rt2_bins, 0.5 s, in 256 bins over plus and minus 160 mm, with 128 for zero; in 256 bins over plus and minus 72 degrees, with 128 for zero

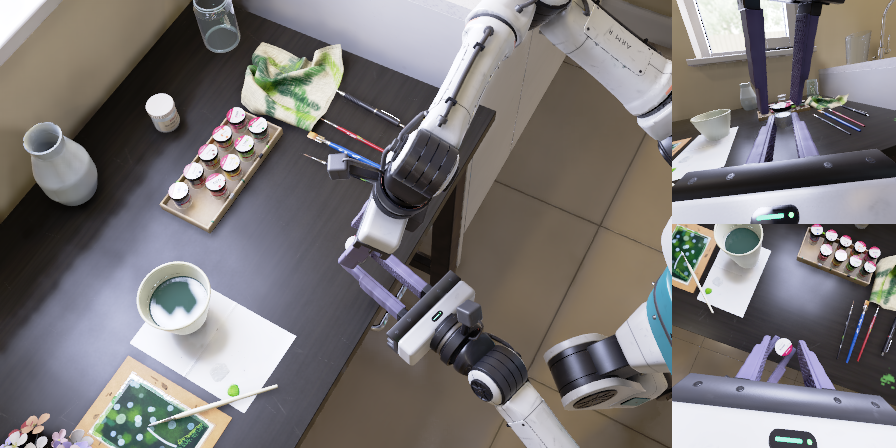R 536 -254 119, 32 -20 -93, -54 -84 0, 49. L 534 -253 79, 50 -86 0, -86 -50 0, 28. Camera 616 277 1138, -5 -49 -87, -97 25 -8

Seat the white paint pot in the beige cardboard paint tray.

0 128 128 127 119 113 181 158 128 128 128 128 128 128 219
